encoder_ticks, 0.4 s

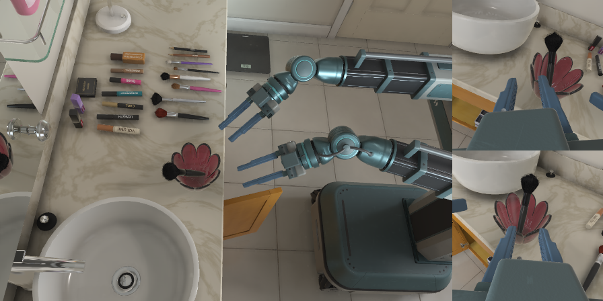R joints -1 81 81 49 -45 -59, 780 -34 151, 70 54 -46, 61 -79 1, 32. L joints -15 60 36 -43 -38 70, 737 88 154, 87 20 -45, 36 -88 30, 30. Torso joints 573. Camera 858 443 971, -8 -46 -89, -100 -2 10
2039,81,81,2604,1538,1378,32,1876,60,36,1559,1615,2842,30,573

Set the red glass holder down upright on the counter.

2039,81,81,2603,1538,1379,32,1871,59,34,1549,1612,2851,30,573
